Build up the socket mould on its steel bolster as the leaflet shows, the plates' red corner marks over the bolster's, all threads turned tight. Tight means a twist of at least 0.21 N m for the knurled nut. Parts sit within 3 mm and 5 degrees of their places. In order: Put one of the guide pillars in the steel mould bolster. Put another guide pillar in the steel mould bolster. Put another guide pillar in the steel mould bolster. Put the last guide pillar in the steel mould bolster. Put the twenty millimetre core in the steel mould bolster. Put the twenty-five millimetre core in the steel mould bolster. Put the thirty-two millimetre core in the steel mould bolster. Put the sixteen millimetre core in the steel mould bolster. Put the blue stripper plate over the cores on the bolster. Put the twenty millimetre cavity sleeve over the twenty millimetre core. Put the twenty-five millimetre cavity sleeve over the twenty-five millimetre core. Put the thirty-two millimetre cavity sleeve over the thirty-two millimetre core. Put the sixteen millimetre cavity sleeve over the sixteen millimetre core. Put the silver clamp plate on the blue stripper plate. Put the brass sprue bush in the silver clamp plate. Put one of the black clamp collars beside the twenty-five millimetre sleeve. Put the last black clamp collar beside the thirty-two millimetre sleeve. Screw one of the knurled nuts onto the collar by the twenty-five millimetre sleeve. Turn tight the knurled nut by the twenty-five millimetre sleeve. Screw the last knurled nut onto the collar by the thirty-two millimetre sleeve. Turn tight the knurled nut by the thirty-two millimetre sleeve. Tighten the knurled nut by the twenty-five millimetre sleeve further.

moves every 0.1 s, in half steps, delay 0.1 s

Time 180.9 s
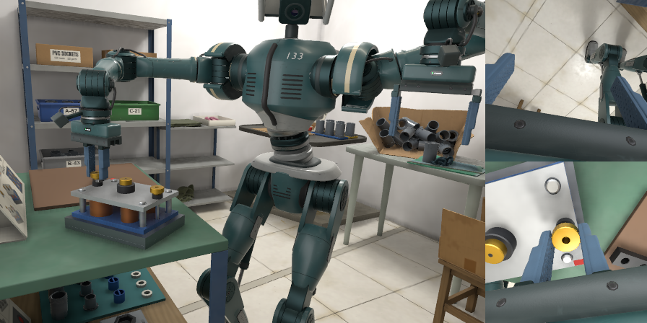C513 R417562460499600500409499541029e410497534 L587524415501600500417500555110e645467463

R500502500498598502500
R500502500500602502500
R500502500500604502500
R500502502500602502500e500494498
R500502502500602502500
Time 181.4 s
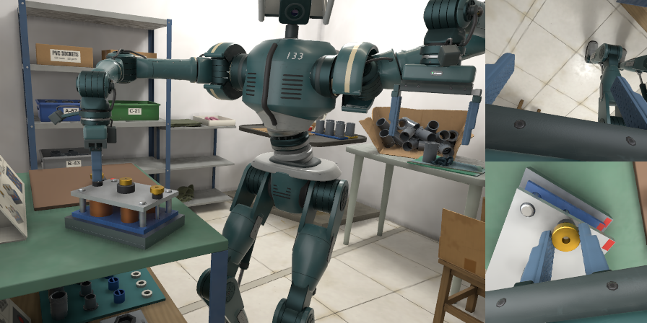C513 R418563460499600500475500597029e410498534 L587524415501600500417500555110e645467463

R500502502500604502500
R500502502500604502500
R500502502498602500500
R500502502498602500500
R500502502500604502500e500496498
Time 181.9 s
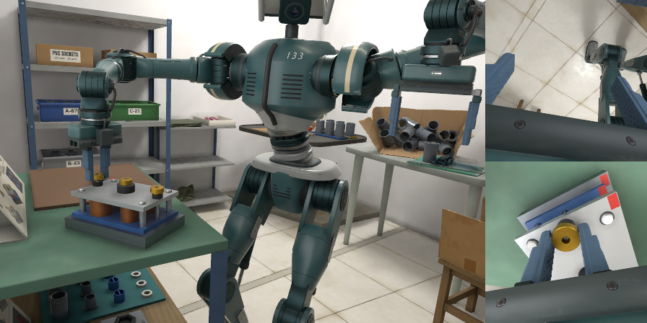C513 R417563460499600500566500575029e410497534 L587524415501600501417500555110e645467463

R500502502500604502500
R500502502500602502500
R500502502500604502500
R500502502500604502500
R500502502500602502500e500496498
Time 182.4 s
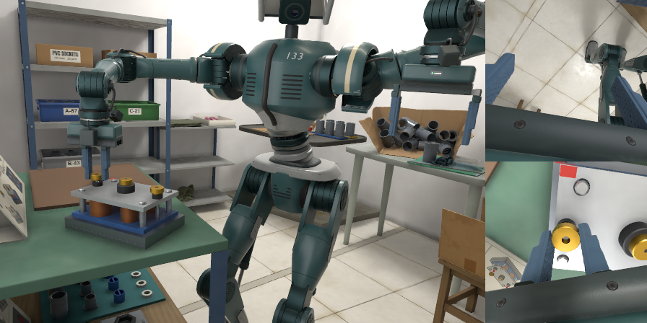C513 R417563460500600501599500486029e410497534 L587524415501600501417500555110e645467463

R500502502500602502500
R500502502500604502500
R500502502500604502500
R500502502500602502500
R502502502500602502500
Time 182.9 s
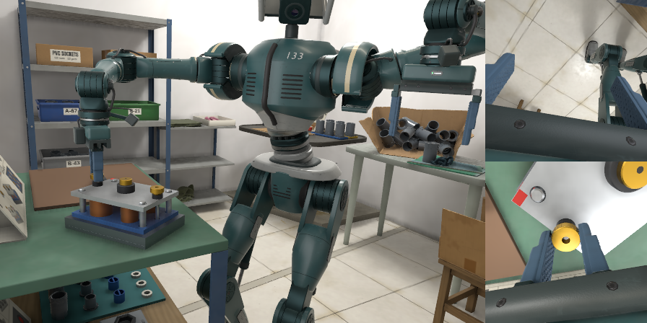C513 R417563460500600500543500410029e410497534 L587524415501600500417500555110e645467463

R502502502500604502500e500494498
R502502502500604500500
R502502502500602500500
R502502502500602500500
R502502502500604500500
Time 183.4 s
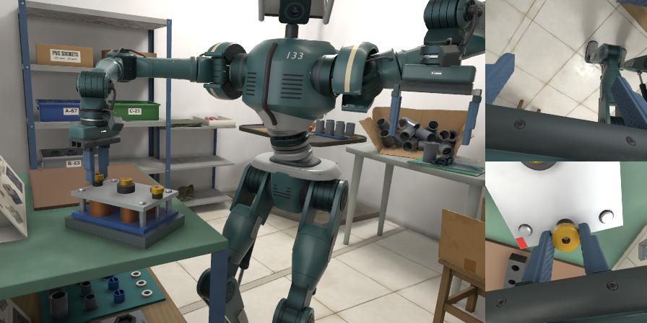C513 R417563460499600500449500414029e410497534 L587524415501600500417500555110e645467463

R502502500500596500500
R500502500500560500500
hold
hold
hold
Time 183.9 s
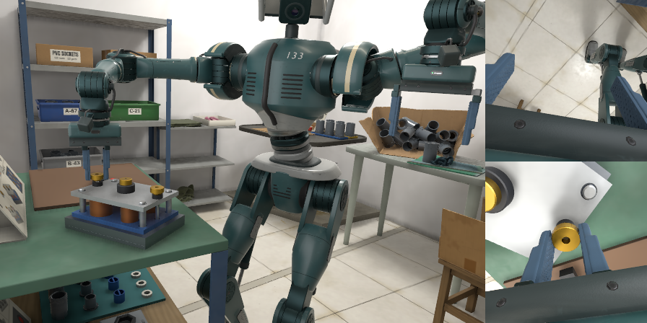C513 R417563460500600501407500463029e410497534 L587524415501600500417500555110e645467463

R500502500500454500510e500496498
R500502500500408500509
R502500500500390498500
R500498500502390498500
R500498500500390500500
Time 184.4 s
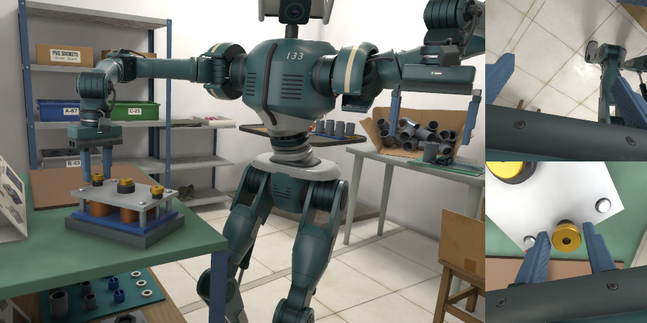C513 R418563460500600501441500420038e410497534 L587524415501600500417500555110e645467463

R500500498500390500500e500494498
R500500500500392498500
R500498500502392498500
R500500500502390500500
R500500500500390500500
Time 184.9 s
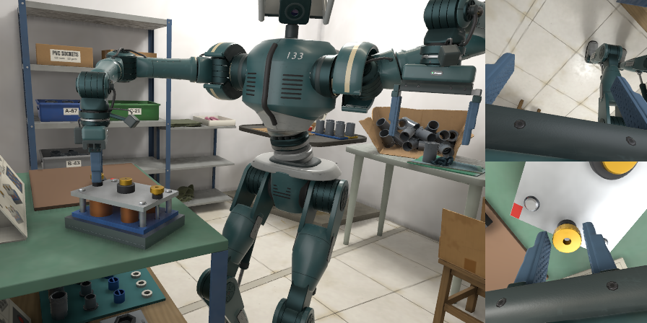C513 R417563461500600501539501408038e410497534 L587524415501600500417500555110e645467463

R500500500500390498500
R500500500500390498500
R500500500502392498500e500494498
R500500500502392500500
R500500498500390500500
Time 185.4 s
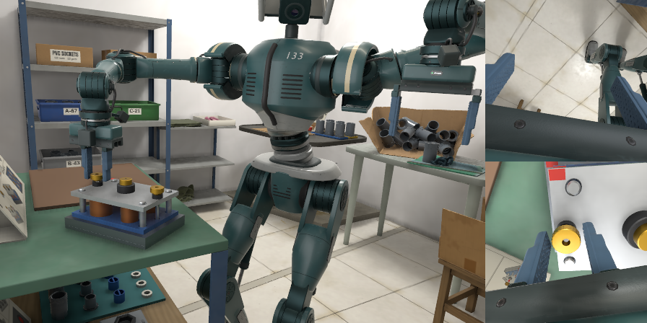C513 R417563461499600501599501488038e410497534 L587524415501600500417500555110e645467463

R500500500500390498500
R500500500502390498500
R500500500502390498500
R500500500500390498500
R500500500500390498500e498492502
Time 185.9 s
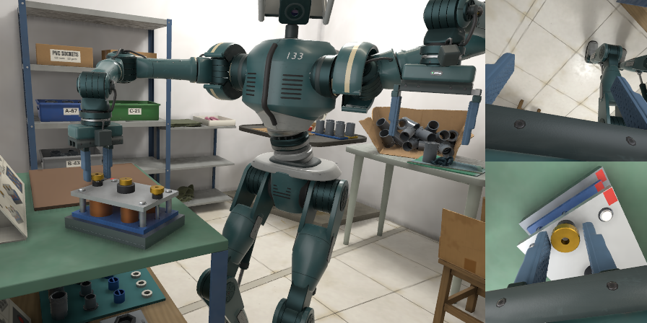C513 R418563460499600501568500573038e410497534 L587524415501600500417500555110e645467463

R500500500502390500500
R500498500502392500500
R500500500502392498500
R500500500500390498500
R500500500500390498500
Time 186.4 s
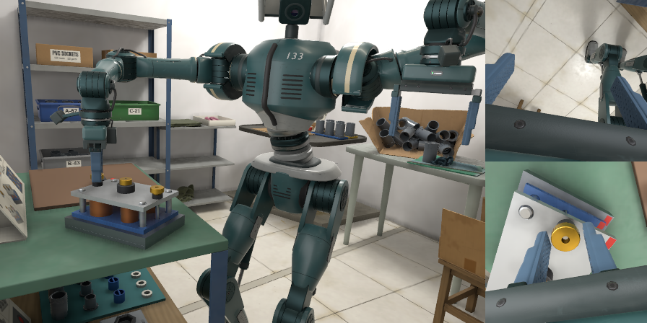C513 R417563460499600501461499592038e410497534 L587524415501600500417500555110e645467463

R500500500502390500500
R500500500502392500500
R500500500500406498462
R498500500500482500500e500494498
R500500500500566502500
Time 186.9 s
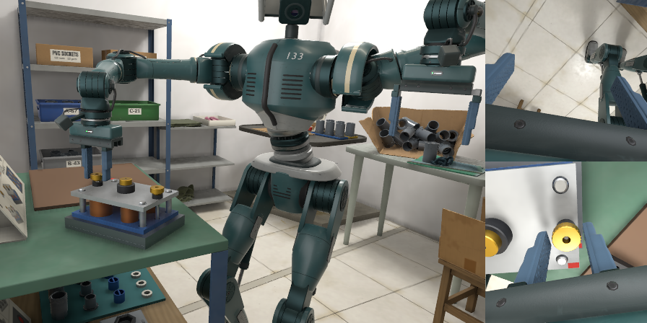C513 R418563460500600500401499517035e410498534 L587524415501600500417500555110e645467463

R500498498498604502500
R500498500498610502500
R498500500498610502500
R498500500498610502500
R498500500500610502500e500494498
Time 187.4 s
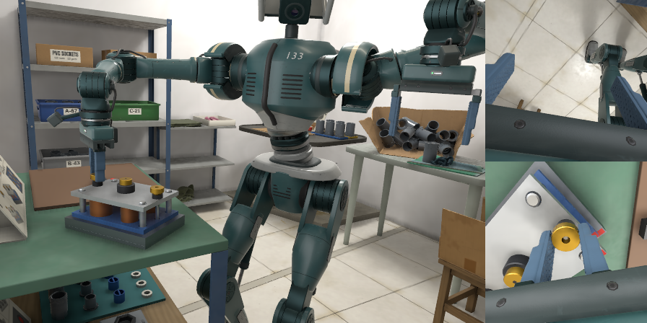C513 R418563460499600500448499586028e410498534 L587524415501600500417500555110e645467463

R498500500500610502500
R498500500498608502500
R498500502498610502500
R498500502500610502500
R498500502500610502500e500494498
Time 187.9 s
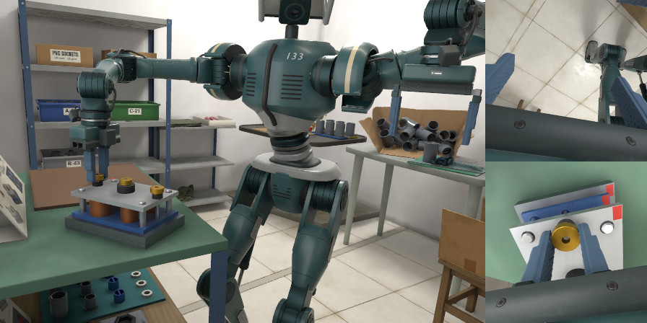C513 R418563460499600500548500588028e410497534 L587524415501600501417500555110e645468463

R498500502500610502500
R498500504500610502500
R498500504500610504500
R500500504500610504500
R500500504500608502500
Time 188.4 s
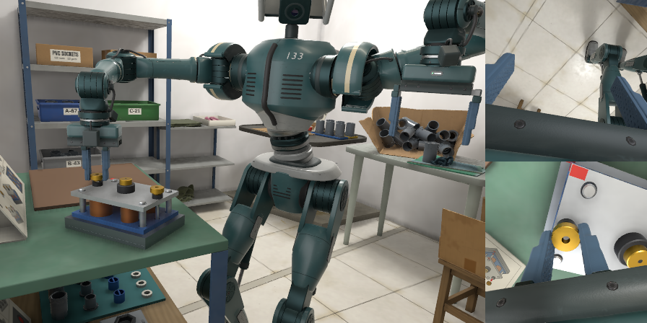C513 R417563460500600501600500502028e410497534 L587524415501600501417500555110e645467463

R500500504500608502500e498492500
R500500504500610502500
R502500504500610502500
R502500504502610502500
R502500504502610502500
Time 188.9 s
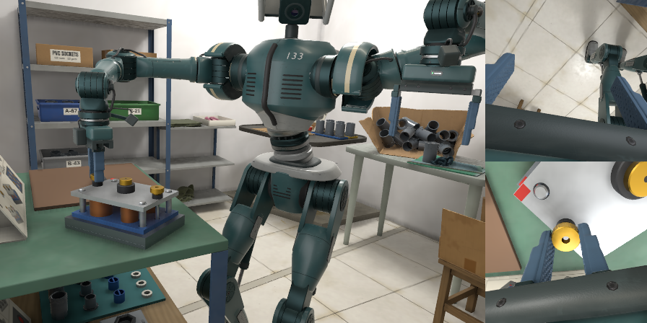C513 R417563460500600500552500415028e410497534 L587524415501600501417500555110e645467463

R502500502500608502500
R502500502500608502500
R502500502500610500500e500496498
R502500502500610500500
R502500500500610502500
